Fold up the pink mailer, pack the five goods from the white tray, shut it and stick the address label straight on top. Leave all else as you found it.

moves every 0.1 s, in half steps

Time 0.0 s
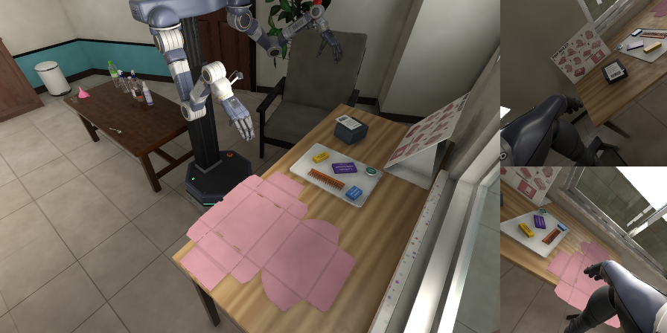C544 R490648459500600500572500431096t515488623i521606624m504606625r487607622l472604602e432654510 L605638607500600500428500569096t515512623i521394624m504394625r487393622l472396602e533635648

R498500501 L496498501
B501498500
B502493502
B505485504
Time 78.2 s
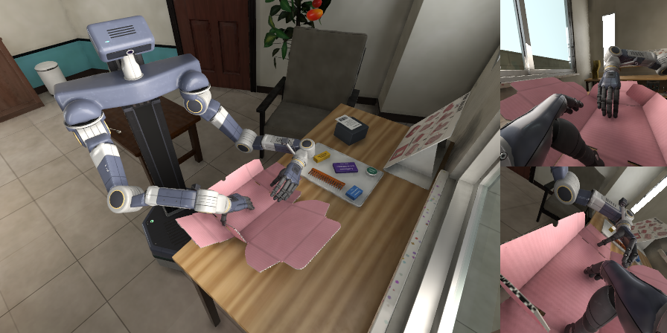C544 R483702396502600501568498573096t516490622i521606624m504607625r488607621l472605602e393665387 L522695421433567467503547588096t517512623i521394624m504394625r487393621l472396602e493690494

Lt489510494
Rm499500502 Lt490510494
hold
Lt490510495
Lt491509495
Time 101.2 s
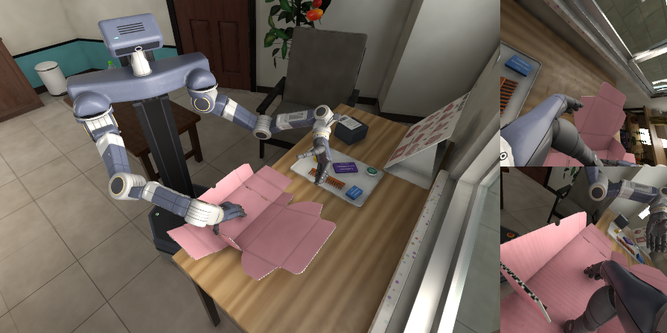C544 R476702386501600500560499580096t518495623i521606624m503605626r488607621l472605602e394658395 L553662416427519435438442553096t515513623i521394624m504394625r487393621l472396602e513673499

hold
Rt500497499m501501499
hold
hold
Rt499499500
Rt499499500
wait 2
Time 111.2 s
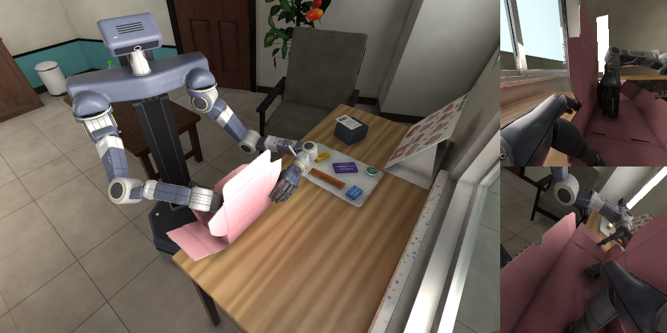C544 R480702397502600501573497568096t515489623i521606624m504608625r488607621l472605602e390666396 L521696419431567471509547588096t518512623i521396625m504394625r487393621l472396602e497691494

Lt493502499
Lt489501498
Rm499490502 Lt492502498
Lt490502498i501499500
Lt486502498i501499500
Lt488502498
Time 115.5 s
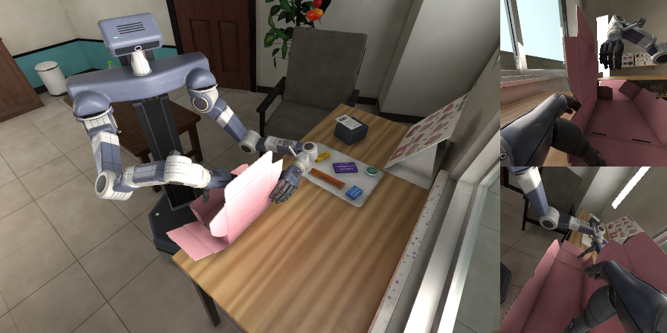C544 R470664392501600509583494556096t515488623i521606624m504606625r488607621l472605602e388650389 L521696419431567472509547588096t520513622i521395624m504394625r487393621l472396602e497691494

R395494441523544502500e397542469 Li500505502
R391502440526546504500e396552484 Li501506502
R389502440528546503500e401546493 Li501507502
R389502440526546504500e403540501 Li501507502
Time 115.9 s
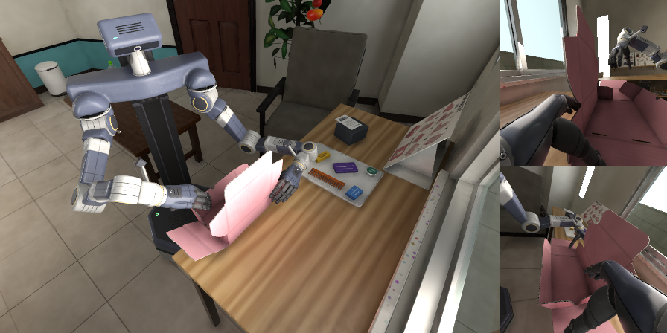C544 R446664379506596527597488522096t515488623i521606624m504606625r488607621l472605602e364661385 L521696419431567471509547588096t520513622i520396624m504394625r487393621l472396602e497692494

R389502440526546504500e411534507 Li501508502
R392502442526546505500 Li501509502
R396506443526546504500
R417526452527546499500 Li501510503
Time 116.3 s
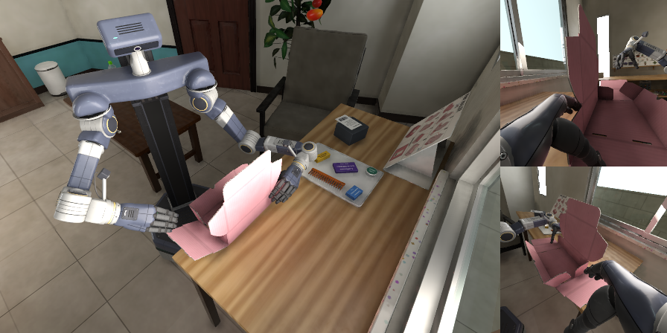C544 R423665367517589542598489483096t515488623i521606624m504606625r488607621l472605602e345669388 L521696419431567471509547588096t520514622i521399625m504394625r487393621l472396602e497692494

R443552463526544495500 Li501510503
R468574473525544491500 Li501510502
R487590481526544489500e477578568
R494598485526544487500e485576576 Li501507501
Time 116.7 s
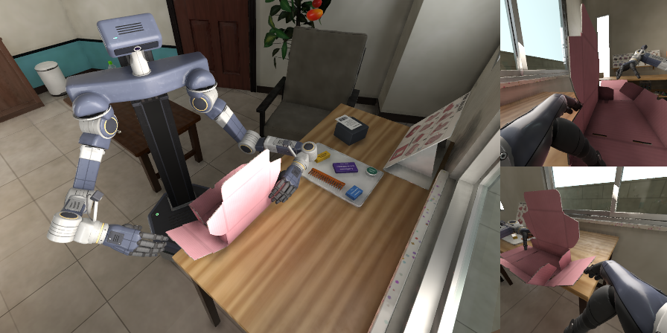C544 R417683361540577550585489449096t515488623i521606624m504606625r488607621l472605602e337684401 L521696419431567471509547588096t520514622i521402626m504394625r487393621l472396602e497692494

R494594487521542486500 Li501506501
R497560495513526493500 Li501507502
hold
R500500500500502500500
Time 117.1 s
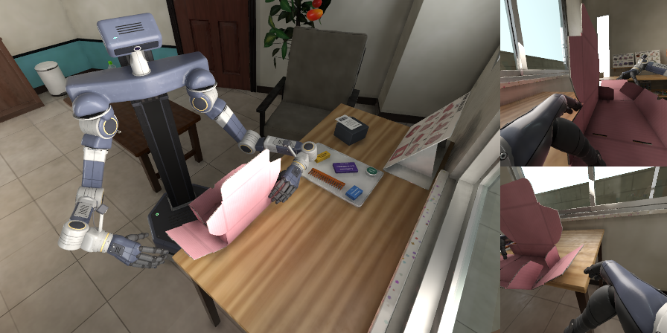C544 R417693360552570549575490435096t515488623i521606624m504606625r488607621l472605602e337694412 L521696419431567471509547588096t520514622i521402626m504394625r487393621l472396602e497692494

Lt491504498i501506501
R501500504 Li501505501
R520506522499508498500 Lt491503498
R541512539499518496500 L495514503i501504501
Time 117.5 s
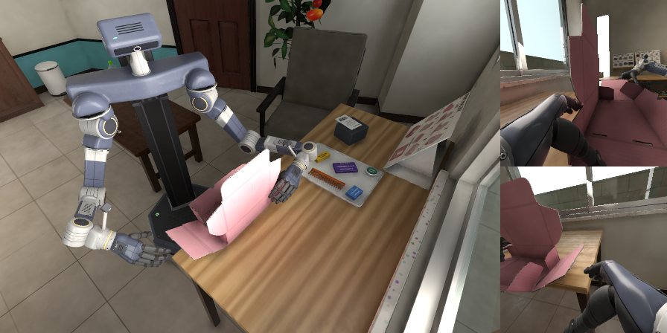C544 R419694361554570547573489432096t515488623i521606624m504606625r488607621l472605602e338696415 L521696419431567471509547588096t520514622i521402626m504394625r487393621l472396602e497692494

R550514549500522494500 Lt492503498
R548512549500522492500 L495516503i500503501
R536504542493514483500 Lt492503497i500503500
R524496535489504474500
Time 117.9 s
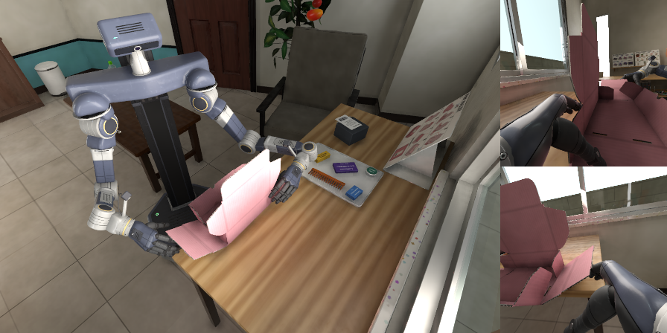C544 R429696371566566537561482423096t515488623i521606624m504606625r488607621l472605602e343704429 L521696419431567471509547588096t521512622i521401626m504394625r487393621l472396602e497692494

R518490528488498470500 L494514502t491503497i500502500
R515488527486496469500 Lt491504498i501499500
R519484532486496469500 Lt490504498i501497499
R523478539486498471500 Li501495498
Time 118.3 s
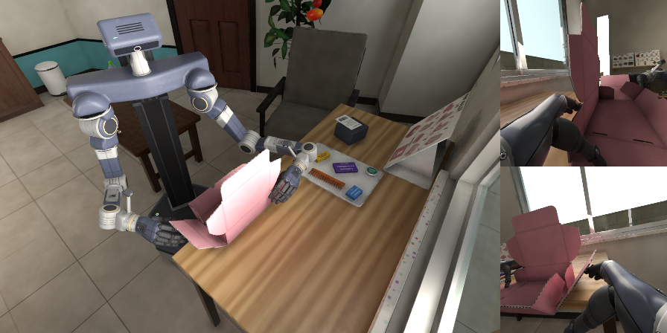C544 R434692377579552532556460427096t515488623i521606624m504606625r488607621l472605602e347708442 L521696419431567471509547588096t522512622i520402626m504394625r487393621l472396602e497692494

R526478543487502474500 Li501495498
R526480545486508479500 Lt489504498i501493498
R524486543486516485500 Li502492497
R519494542487526491500 Li502492497
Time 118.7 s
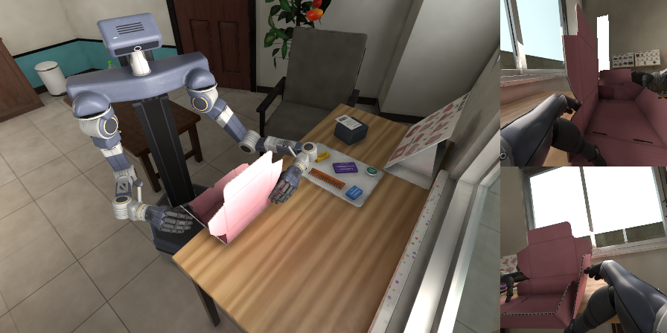C544 R440688387589542518541443429096t515488623i521606624m504606625r488607621l472605602e352710457 L521696419431567471509547588096t522512622i521396625m504394625r487393621l472396602e497692494

R519498542488530493500
R521498540488530495500i500499500e531478601 Lt488504498i501495498
R522494519498516499500 Li501495498
R522488496509500504500 Li501495498
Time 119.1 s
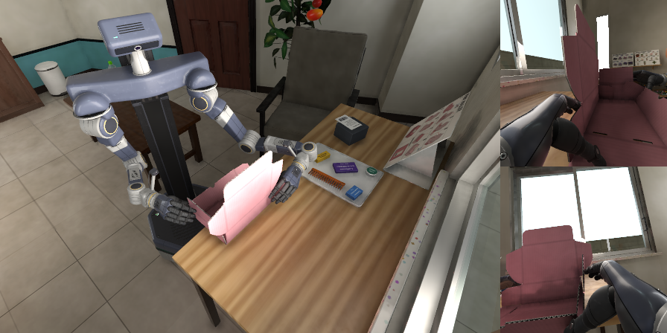C544 R445687392592540502528440425096t515488623i521605624m504606625r488607621l472605602e357707476 L521696419431567472509547588096t521511622i521395624m504394625r487393621l472396602e497692494

R525486483516490506500 Lt488505497i501495498
R525486479518488506500i501500500
R527488478514488505500
R528488480509490504500 Lt487504498
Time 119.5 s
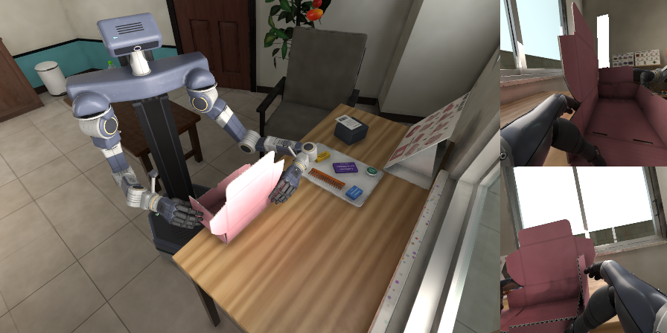C544 R451684388589543514537450422096t515486622i521605624m504606625r488607621l472605602e351710456 L521696419431567472509547588096t521512622i521393624m504394625r487393621l472396602e497692494

R528490482503490505500
R527492487500488506500t500503501
R524492496491482513500 Li501498499
R520492505482478519500t501504501i500499500 Lt486504497
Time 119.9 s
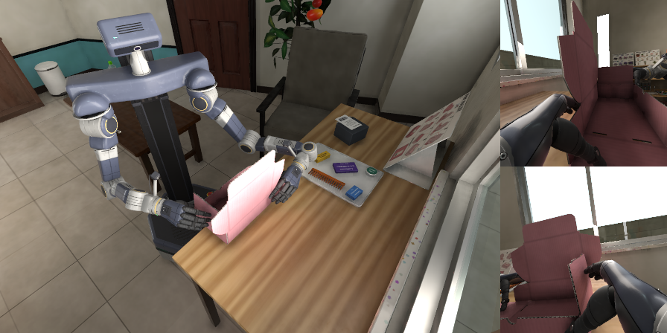C544 R456682386583551523550451429096t514485622i521605624m504606625r488607621l472605602e347707437 L521696419431567472509547588096t521512622i521393624m504394625r487393621l472396602e497692494

R517494510478480525500t502505502i500498501
R516494512476484527500i501497501e495472427 Lt486503497
R516494512476490527500i501495501e501470432 Li502498500
R516496514475494529500t500504501i502495501
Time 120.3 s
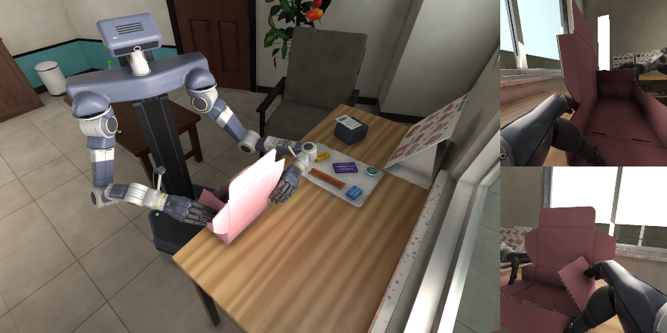C544 R458682387568570520566452443096t516487623i520603624m504606625r488607621l472605602e346701421 L520696419431567471509547588096t520512622i521392623m504394625r487393621l472396602e497692494

R517498516473494532500i502495501 Li502499500
R517500516473494532500i502492503
R514502515473498532500t499504501i502491503 Li501501501
R512504513473500532500 Li501502501
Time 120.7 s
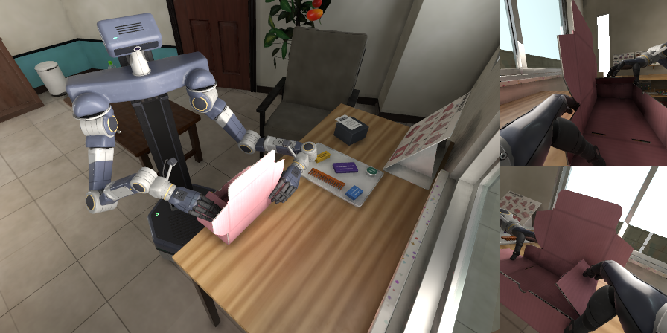C544 R461682389549587505578459453096t516487623i520598626m504606625r488607621l472605602e350694409 L520696419431567472509546588096t520512622i521391623m504394625r487393621l472396602e497692494

R512504513473498532500i502496501 Li501503501
R514504513473498532500 Li501503501
R511506511474500534500i502499500 Li501503501
R511508510476502533500i501500500 Li501503501
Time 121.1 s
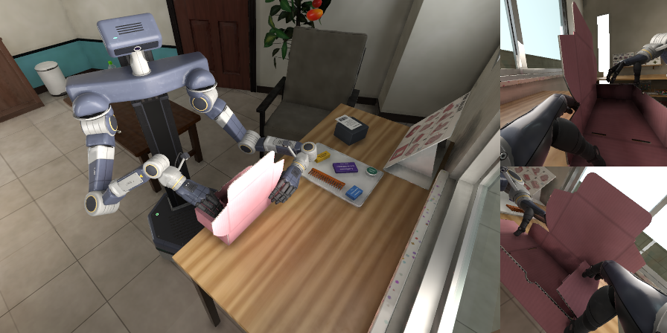C544 R462684390526596487587471460096t515488623i522596627m504606625r488607621l472605602e359685399 L520696419431567472509546588096t520512622i521392623m504394625r487393621l472396602e497692494

R510508508476502533500t499504501i501501500e547450465 Li501504502
R510508508476502533500i501502499
R510508508476502533500 Li502505502
R508510508477500531500i500502499
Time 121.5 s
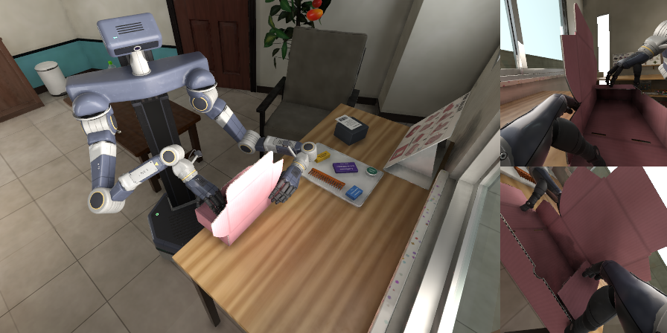C544 R463685391502595469591485462096t515489623i522597626m504606625r488607621l472605602e370675393 L520696419431567472509546588096t520512622i521393624m504394625r487393621l472396602e497692494

R505508505485500521500i500500501 Li502505502
R503504503494500508500t500503500i500498501 Lt486503498
Ri500499500
Rt501503500i500501499 Li500505501
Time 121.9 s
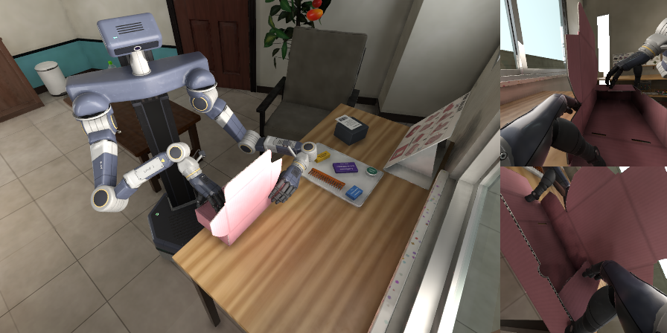C544 R464686391497593464592489463096t515490623i521597626m504606625r488607621l472605602e374672393 L520696419431567472509547588096t520513622i522394624m504394625r487393621l472396602e497692494

Ri500502499
Ri500501500 Li500504501
R500500500i500499501
Rt501502501
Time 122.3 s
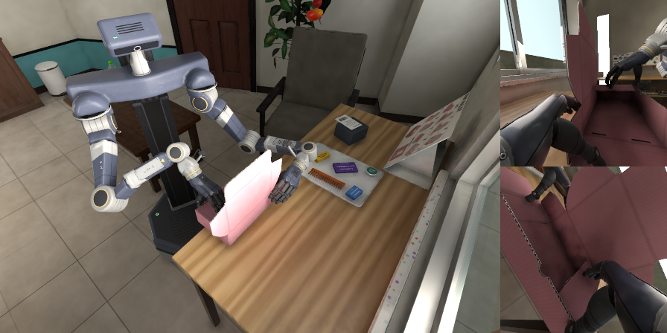C544 R464686391497593465592489463096t515491623i521598626m504606625r488607621l472605602e374672393 L521696419431567472509546588096t520513622i521395624m504394625r487393621l472396602e497692494

Ri500500499
Ri500501499 Li500505501
Ri500502499 Li500506502
Rt500503501i500501500m500499500r500499500 Li500507502
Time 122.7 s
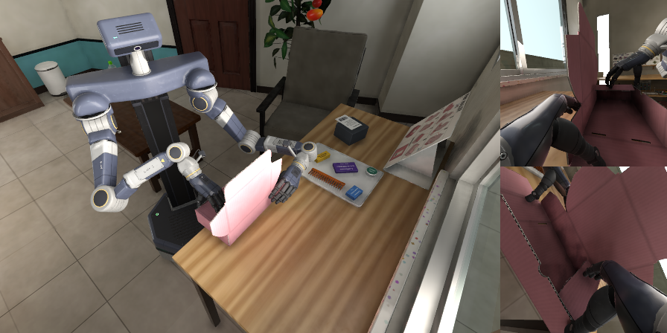C544 R464686391497593465592489463096t516491623i521599626m504606625r488607621l472605602e374672393 L521696419431567472509546588096t520513622i521396625m504394625r487393621l472396602e497692494

R500498500501500510500t500506502i500490501m500490500r500490500l501493504 Li500507502
R502492499504498524500t500505501i500488500m500488500r500488500l501491505 Li501508502
R502486501506496530500t499503501m500488500r500488500
R503484503504496532500t499501500i501491499m500488500r500488500l500491504 Li501508502
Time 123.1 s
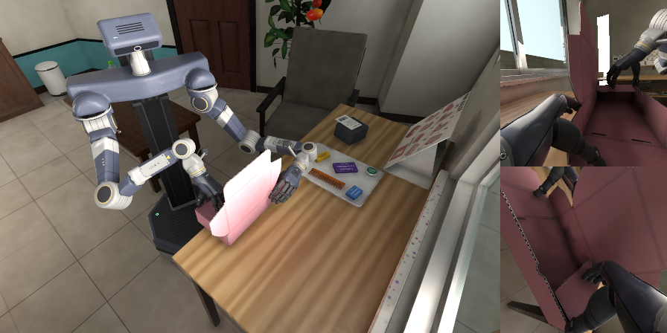C544 R463683391482593467593506465081t515494624i520588626m504593625r488594622l472596607e380666392 L521696419431567471509547588096t520513622i521398625m504394625r487393621l472396602e497692494

R502488499501486527500i501497500m500488500r500488500l500490503
R500492494496472516500i500495500m500495500r500490500l500490502 Li500508502
R499498488492462508500i500496500m500495500r500495500l500495500 Li500508502
R500502485489456505500t500511502i500494500m500499500r500498500l500497500e469494483 Li501508502
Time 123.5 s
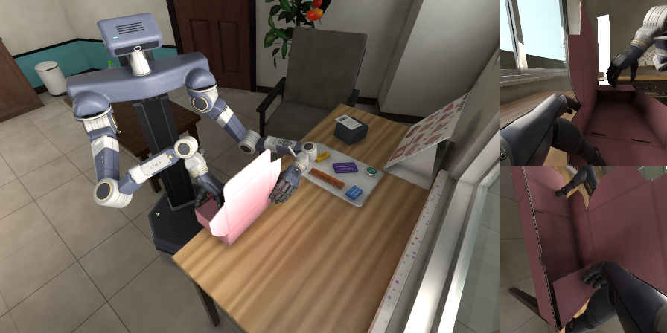C544 R464682389479589458598516486074t515494624i521583625m504583625r488583622l472585609e382661390 L521696419431567471509547588096t520513622i520399626m504394625r487393621l472396602e497692494

R500502484488454503500t501529501i500487499m500494499r500499500l500499500 Li501508502
R498500484488454503500t502544497i500480497m500490498 Li501508502
R500502485490454501500t502539493i499481496m500489498
R503504487491454498500t503534486i500488497m500491498
